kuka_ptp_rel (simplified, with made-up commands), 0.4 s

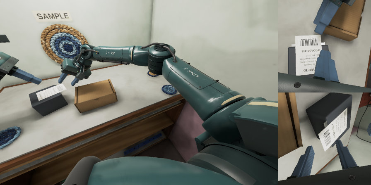R joints 96 6 -98 55 -54 44 26, 620 117 117, 22 72 -65, -26 69 67, 45. L joints 108 38 -102 60 -48 82 -65, 587 202 170, 4 -54 -84, -100 -8 0, 0. Torso joints 239. Base. Camera 105 -37 394, 67 -33 -66, -44 -90 0

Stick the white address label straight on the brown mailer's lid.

R: PTP_REL {A1 -1.85, A2 -5.27, A3 0.06, A4 -6.37, A5 -0.30, A6 -1.07, A7 -0.36}
L: PTP_REL {A1 1.60, A2 6.93, A3 -0.14, A4 13.78, A5 -1.58, A6 -3.87, A7 5.67}
